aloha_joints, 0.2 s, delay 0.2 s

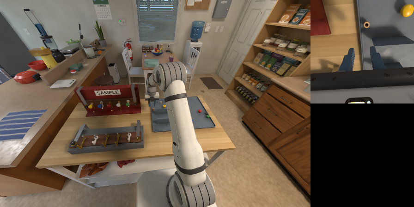R joints -9 40 89 1 51 9, 651 92 117, 0 1 -100, -2 -100 -1, 34. Torso joints 554. Base. Camera 6 140 731, 73 -9 -68, -12 -99 0
[-0.152, 0.702, 1.553, 0.011, 0.888, 0.160, 0.31, 0.554, 0.000, 0.000, 0.000]

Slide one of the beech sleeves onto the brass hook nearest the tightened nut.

[-0.080, 0.975, 1.156, 0.004, 1.005, 0.092, 0.31, 0.554, 0.000, 0.000, 0.000]
